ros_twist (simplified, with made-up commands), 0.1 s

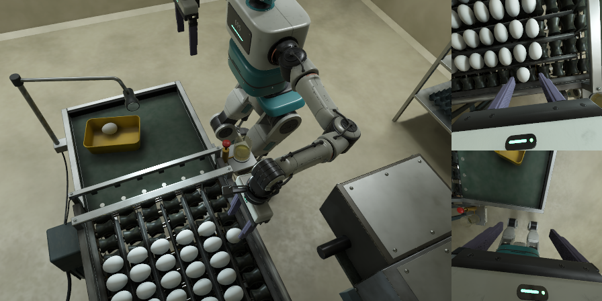R 337 -18 312, 0 0 -100, 0 -100 0, 128. L 409 622 146, 21 -1 -98, -1 -100 1, 66. Camera 625 925 1047, -26 -51 -82, -92 39 5

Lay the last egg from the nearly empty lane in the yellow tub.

right_twist: {linear: {x: 0.000, y: 0.000, z: 0.000}, angular: {x: 0.00, y: 0.00, z: 0.00}}
right_gripper: {position: 0.128}
left_twist: {linear: {x: -0.008, y: 0.020, z: -0.025}, angular: {x: 0.00, y: 0.00, z: 0.00}}
left_gripper: {position: 0.066}
